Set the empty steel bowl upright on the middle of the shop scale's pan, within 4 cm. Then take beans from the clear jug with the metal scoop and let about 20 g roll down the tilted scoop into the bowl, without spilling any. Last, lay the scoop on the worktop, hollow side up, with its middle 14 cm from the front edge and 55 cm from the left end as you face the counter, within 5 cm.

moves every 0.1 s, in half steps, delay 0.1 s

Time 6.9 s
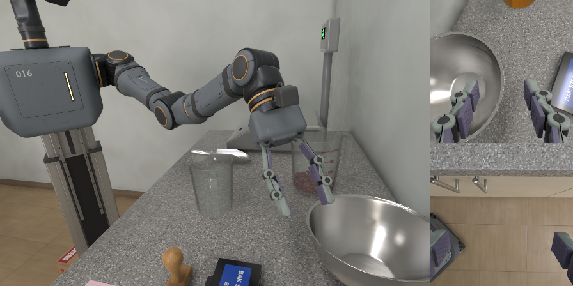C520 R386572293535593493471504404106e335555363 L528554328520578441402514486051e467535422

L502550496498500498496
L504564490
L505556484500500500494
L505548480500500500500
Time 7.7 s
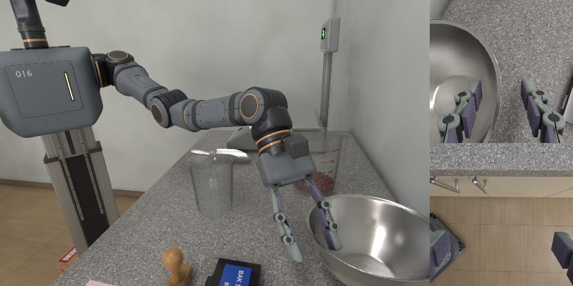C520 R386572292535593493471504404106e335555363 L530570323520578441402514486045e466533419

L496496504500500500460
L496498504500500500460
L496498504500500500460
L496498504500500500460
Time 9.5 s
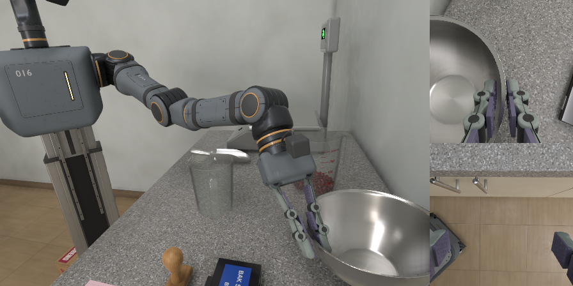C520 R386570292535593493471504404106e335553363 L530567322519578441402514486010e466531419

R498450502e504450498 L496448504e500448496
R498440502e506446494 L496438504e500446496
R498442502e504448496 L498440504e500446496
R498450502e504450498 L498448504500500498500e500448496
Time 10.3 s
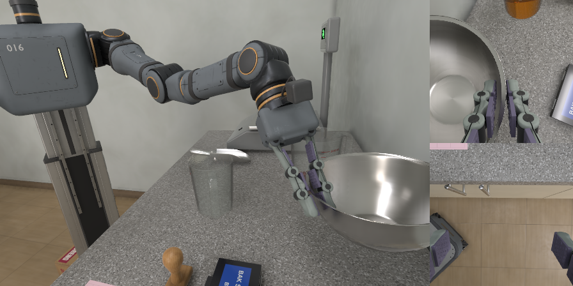C520 R386552292535593493471504404106e336535363 L530549323520578441402515486010e466514419

R498450502e504448498 L496448504e500444496
R498452502e502448498 L496450504e500444496
R498450502e502448500 L496450504e500442496
R498448502e502446498 L496446502e500442496
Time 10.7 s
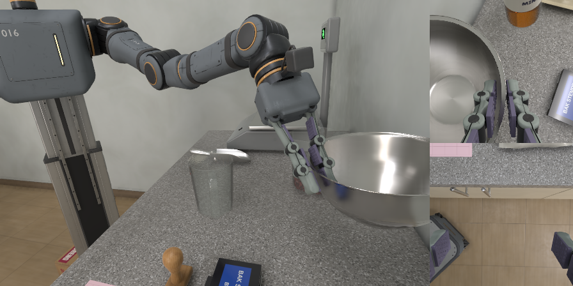C520 R386543292535593493471504404106e335526363 L530540323520578441402515486010e466505419

R498446502e504446498 L496444504e500442494
R496448502e504448498 L496444504e500442496
R496452504e502448498 L496450504e500442496
R498450504e502448498 L496450504e500442496
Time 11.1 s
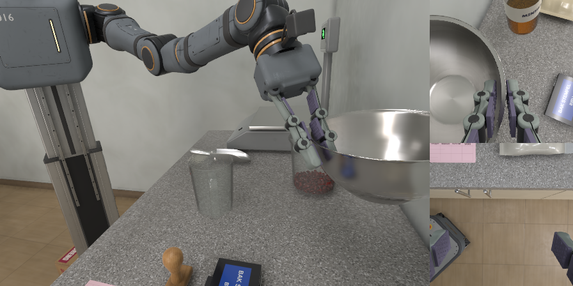C520 R386534292535593493471503404106e335517363 L530531323520578441402515486010e466496419

R498448502e504446498 L496448504e500442496
R498448502e504446498 L496446504e500442496
R498448502e504446498 L496446504e500440494
R498448502e504446498 L496446504e500440494
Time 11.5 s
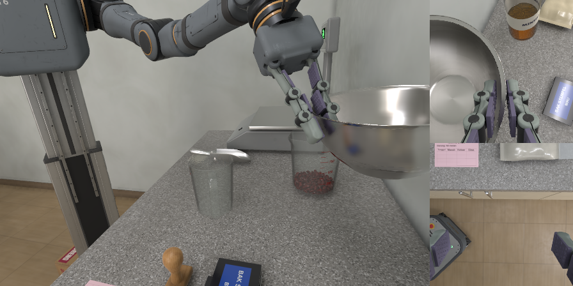C520 R386525292535593493471504404106e335508363 L530522323520578441402514486010e466487419

R498450502e504446498 L496448504e500440496
R498458502e502450500 L496456504e500442496
R498470502e502460502 L496468504e500452496
R498482502 L496482504
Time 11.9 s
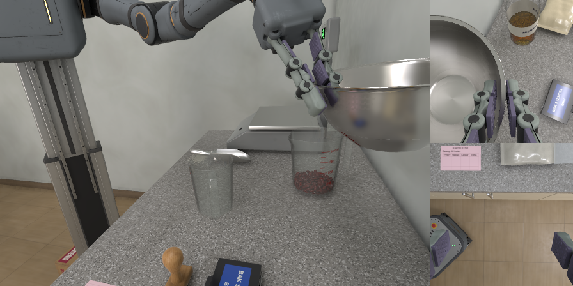C520 R386517292535593493471503404106e335500363 L530514323520578441402515486010e466478419

hold
hold
hold
hold
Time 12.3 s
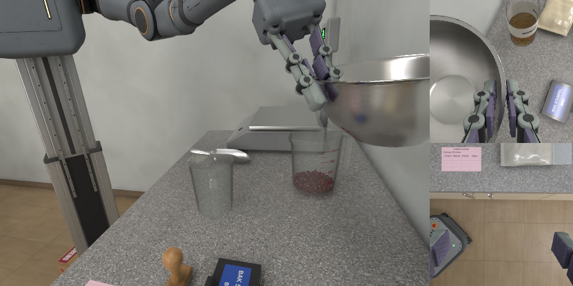C520 R386517292535593493471504404106e335499363 L530514323520578441402515486010e466477419

R496496504
hold
L501498518500494500500
L508502540500484500500
L517506567500472500500
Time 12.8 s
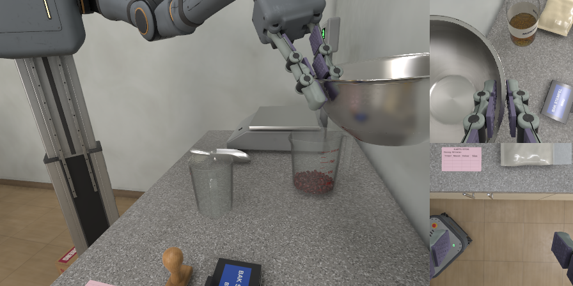C520 R386516292535593493471504404106e335499363 L530514324521578441402514484010e465480421

L524508589500464500500
L529510603500460500500
L531512607500456500500
L533512607500456500500
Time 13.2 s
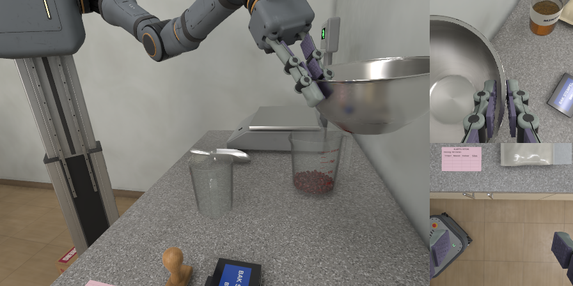C520 R386516293535593493471504404106e335499363 L535516339533578447408514463010e466493433

L533512607500456500500
L533514607500456500500
L533514607500454500500
L531514609500454500500
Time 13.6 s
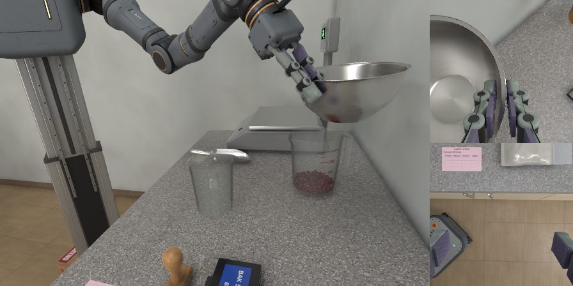C520 R386516292535593493471504404106e335499363 L541519358546578458422513439010e468500446

L531512609500454500500
L531512609500456500500
L533512609500456500500
L533512609500456502500
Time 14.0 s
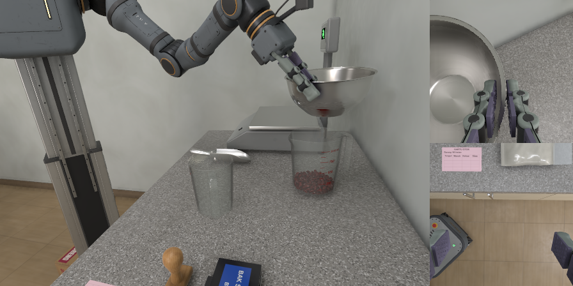C520 R386516293535593493471504404106e335499363 L547522377556578472442512419010e471501459

L531512607500454502500
L529512607500454500500
L529514607502456500500
L529512607502456500500
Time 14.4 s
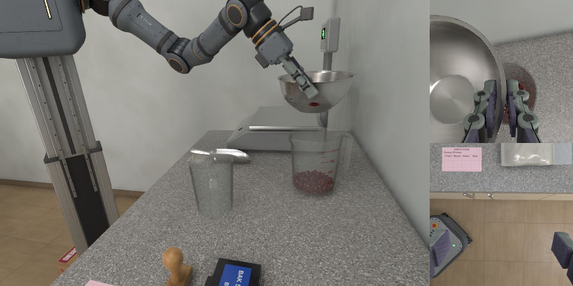C520 R386516293535593493471504404106e335499363 L553525396561579488467511406010e474499470

L527512607502456500500
L527510607500456500500
L527512607500456500500
L527512607500456500500
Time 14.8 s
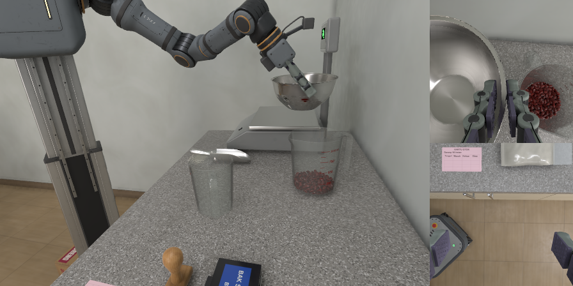C520 R386516293535593493471504404106e335499363 L559528415561579505494511401010e477494480

L527512607500456500500
L527510607500456500500
L527510607500456500500
L525510607502454500500
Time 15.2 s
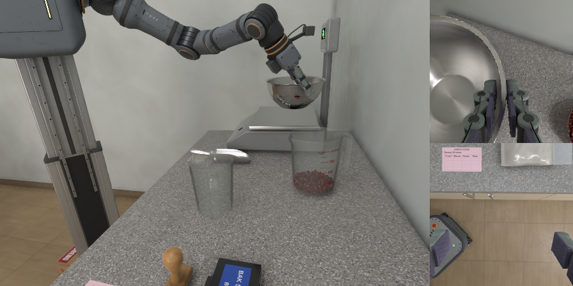C520 R386516293535593493471504404106e335499363 L565530435557579521522510403010e479488486

L525510605502454500500
L523512601502456500500
L522516597500460498500
L515528575500470498500
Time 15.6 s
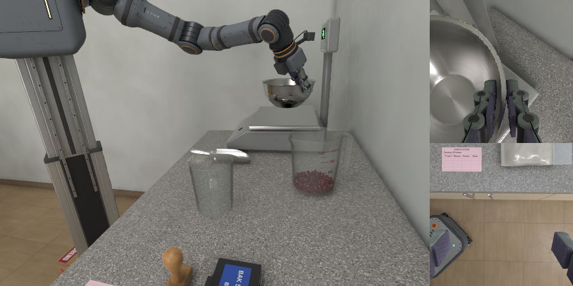C520 R386516293535593493471503404106e335499363 L570533453548580536548510413010e481485487

L506542546500482500500
L499544518
L494536502
L494518498
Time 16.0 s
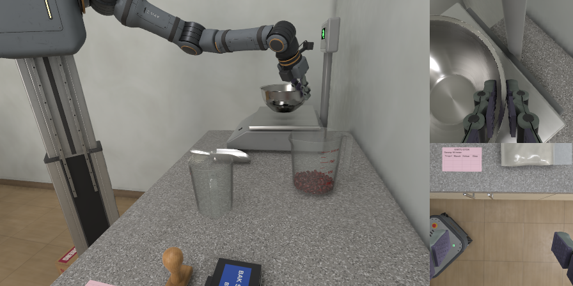C520 R386516293535593493471503404106e335499363 L572541462544580541558510419010e480488484

L494506500
hold
hold
L496496502502500500500
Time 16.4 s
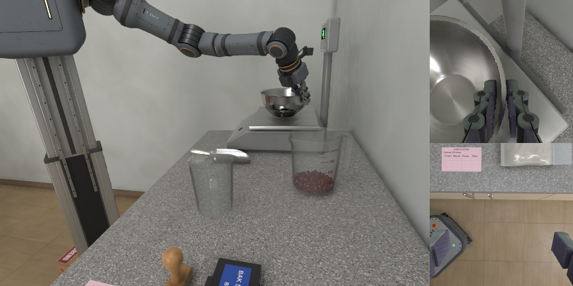C520 R386516293535593493471503404106e335499363 L572543461544580541558510419010e480488484

hold
hold
hold
L494498500
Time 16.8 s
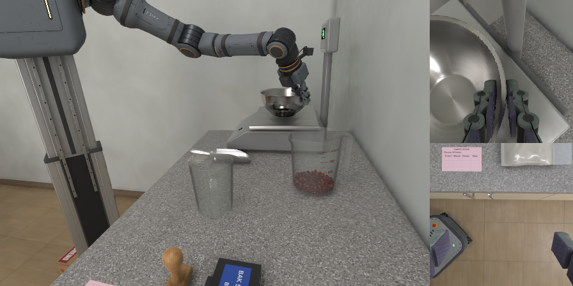C520 R386516293535593493471503404106e335499363 L572543461544579542558510419010e480488484

L496500502500500500529
L496500502
hold
hold
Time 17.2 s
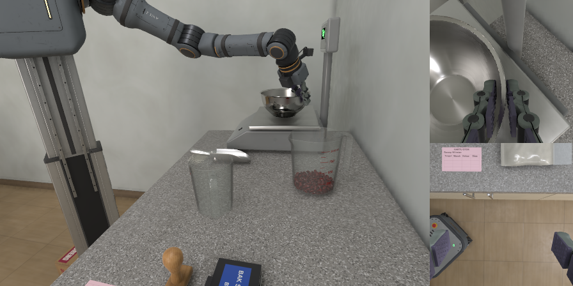C520 R386516293535593493471503404106e335499363 L572544461544579542558510419019e480489483

hold
hold
L494492500
L488470495
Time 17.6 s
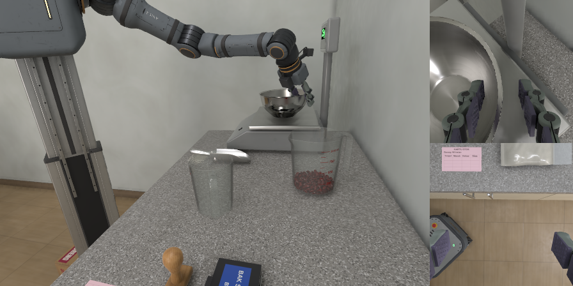C520 R386516293535593493471503404106e335499363 L572544461544579542558510419039e480489483

L479442487
L473424481
L473422481
L479446489
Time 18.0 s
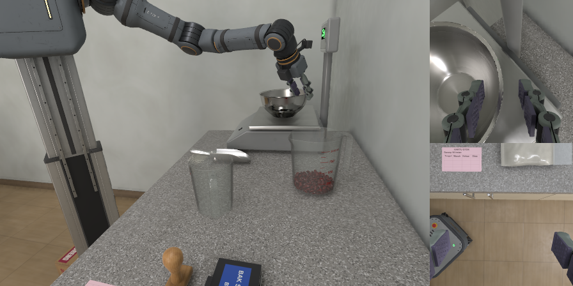C520 R386516293535593493471503404106e335499363 L569534458545579542557510419039e481484488

hold
L494492500
hold
hold
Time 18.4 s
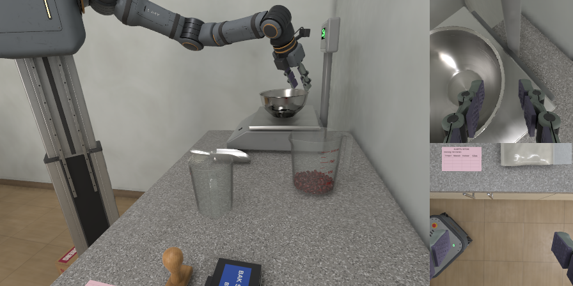C520 R386516293535593493471503404106e335499363 L568530457544579542558510419039e482483488

L496496502
hold
hold
L496494500
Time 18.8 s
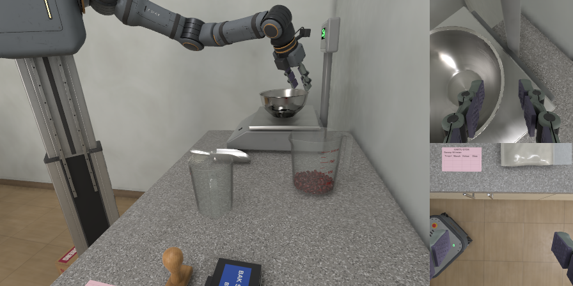C520 R386516293535593493471503404106e335499363 L568530457544579542558510419040e482483488

hold
hold
hold
L483500483504508496500
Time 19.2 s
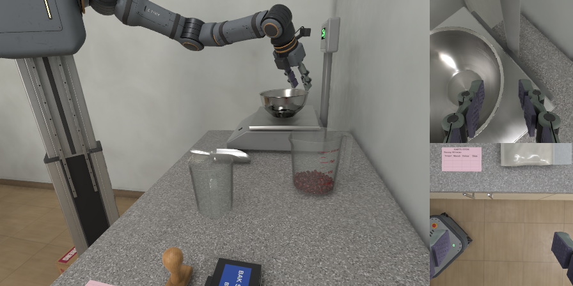C520 R386516293535593493471503404106e335499363 L568529457544579542558510419039e482483488

L468504463508518494500
L447512442512528491500
L433522433514534491500
L419532432512540493500
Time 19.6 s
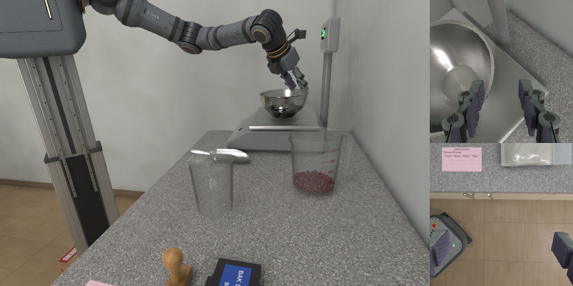C520 R386516293535593493471503404106e335499363 L560532447554575539545513412039e479487489

L407544438510542496500
L398552453508542500500
L392556465506540504503
L389558479502538506500
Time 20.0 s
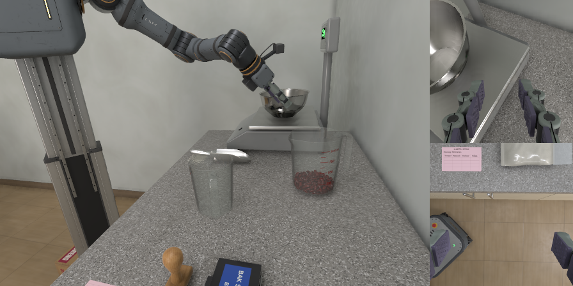C520 R386516293535593493471504404106e335499363 L543541437564572528521518404040e472494496

L387560489500534508500
L384562499499532512500
L384560507497530514500
L383558517495528514500
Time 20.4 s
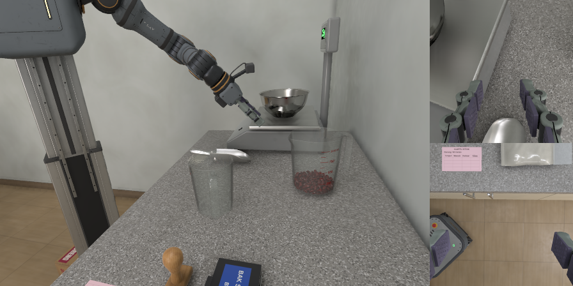C520 R386516293535593493471504404106e335499363 L522552436565575514500519402043e466493506

L383556523495526516500
L383554531495524516500
L385550535495522518500
L386548541493520518500
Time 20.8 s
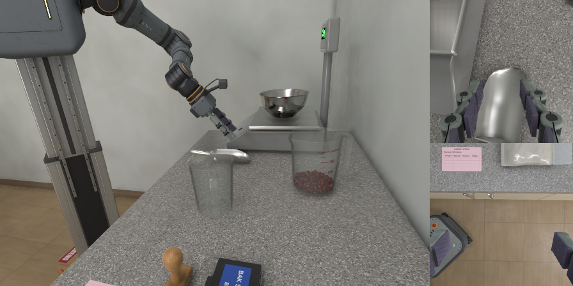C520 R386516293535593493471504404106e335499363 L502562441559581501483514403042e462487516

L388546545493520520500
L400540543493516518500
L420530538495512516500
L451518524
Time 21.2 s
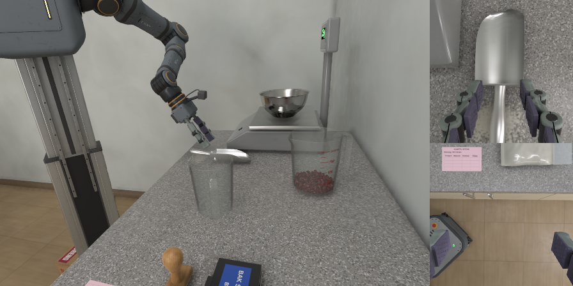C520 R386516293535593493471504404106e335499363 L484569448550586492471508405043e459480524

hold
hold
hold
hold
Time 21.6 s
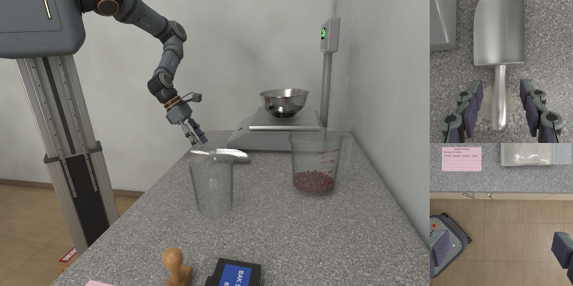C520 R386516293535593493471504404106e336499363 L481570449548587491470507405042e458479524

hold
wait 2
L500500502
hold
hold
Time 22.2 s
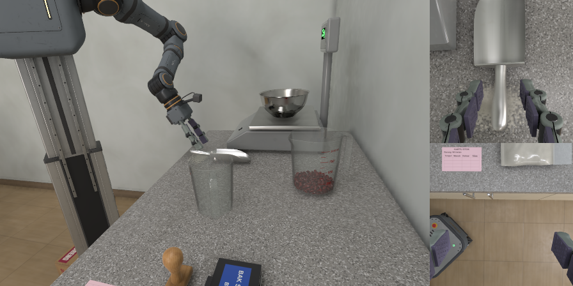C520 R386516293535593493471503404106e335499363 L481571449548587491470507405042e458479524

hold
L506516504
L514532503
L518540501
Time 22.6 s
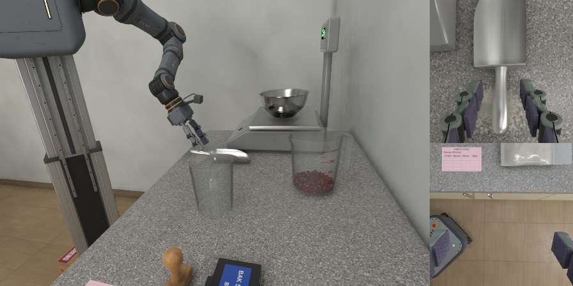C520 R386516293535593493471504404106e335499363 L483574450548587491470507405042e454483525

L516536499
L516532499
L516528499
L510518500
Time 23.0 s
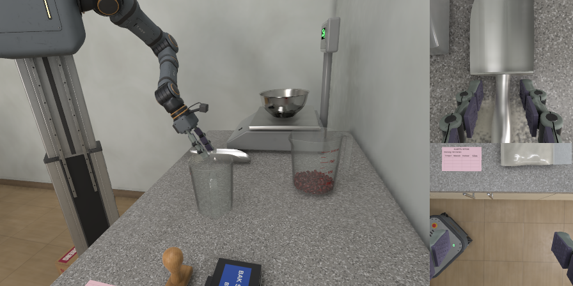C520 R386516293535593493471503404106e335499363 L486580449548587491470507405042e447490524

L502508500
hold
L498498500500500500460
L498498500500500500460
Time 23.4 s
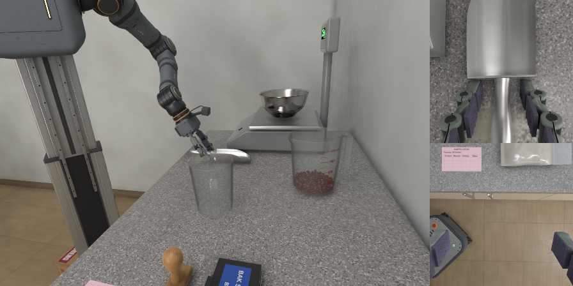C520 R386516293535593493471503404106e335499363 L487581449548587491470507405043e446492524

L498498502500500500460
L498498502500500500460
hold
hold
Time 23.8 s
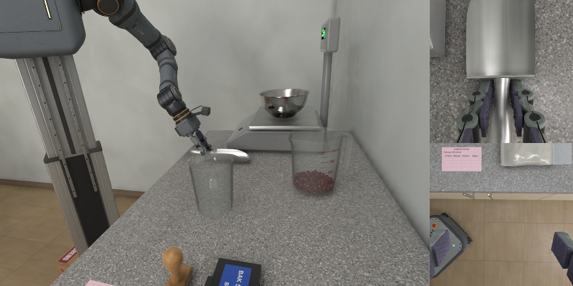C520 R386516293535593493471504404106e335499363 L487581449548587491470507405017e446492524

hold
hold
hold
hold
L498478496
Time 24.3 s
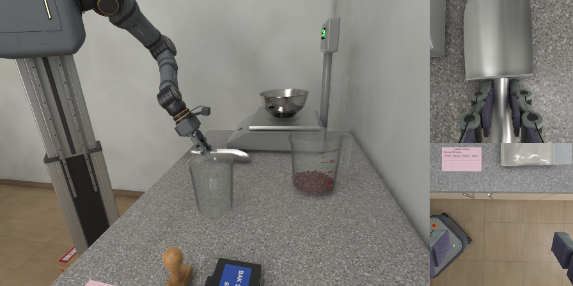C520 R386516293535593493471503404106e335499363 L487581449548587491470507405016e446492524

L497456488
L501434478502506496500
L511424469506512492500
L526422461511520485500
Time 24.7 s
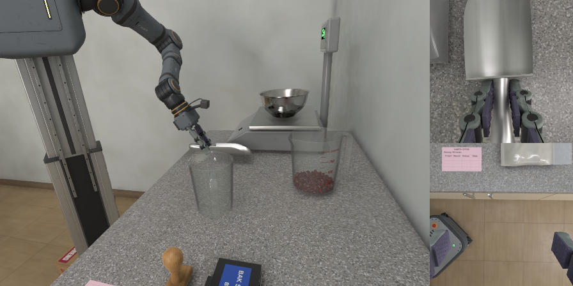C520 R386516293535593493471503404106e335499363 L487572446549587491467509406016e457484523

L542426454515526481500
L550430452519530479500
L552430454521532477500
L550430456523530477500
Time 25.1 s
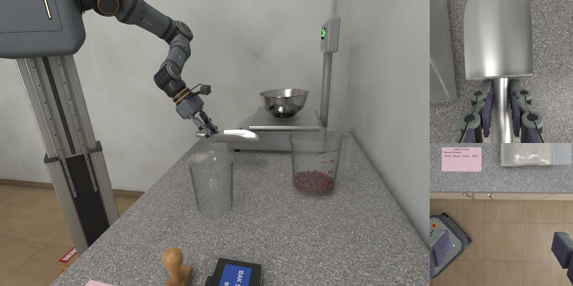C520 R386516293535593493471503404106e335499363 L496559437557582491453523415016e466481517

L548430458523530477500
L548432458525530479500
L548434460525530479500
L546436460527528479500
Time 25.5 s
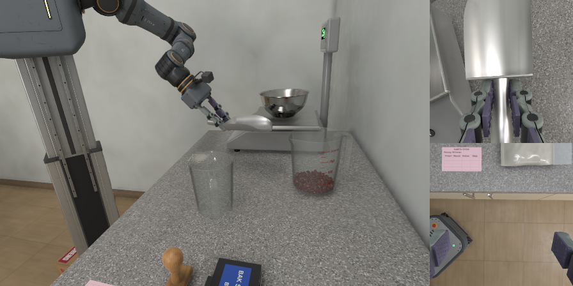C520 R386516293535593493471503404106e335499363 L505547428566575492442543430016e468484512

L546438462527526479500
L544438464529526481500
L543440466531526481500
L541442466533524480500
